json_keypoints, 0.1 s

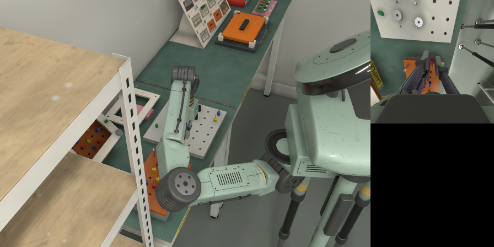R 535 -175 119, 0 -1 -100, -97 25 0, 10. Base. Camera 451 755 1094, 6 -71 -71, -100 -8 0
{"arm": {"points": [535.2, -174.3, 239.2, 549.6, -178.7, 119.2, 520.7, -171.1, 119.2]}, "base": [0.0, 0.0, 0.000]}

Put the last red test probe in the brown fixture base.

{"arm": {"points": [552.1, -122.2, 239.4, 561.4, -125.2, 119.4, 542.2, -119.5, 119.4]}, "base": [-0.1, 0.1, 0.000]}
